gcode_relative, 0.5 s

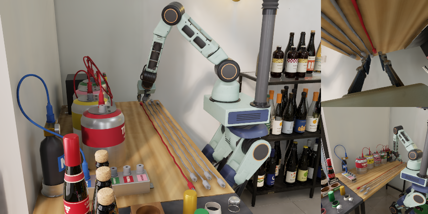R 359 -432 61, 0 -77 -64, 100 -1 0, 31. Base. Camera 671 1325 551, -22 -93 -29, -97 23 0

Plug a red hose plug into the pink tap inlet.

G91 G1 X0.2 Y-5.9 Z-6.5
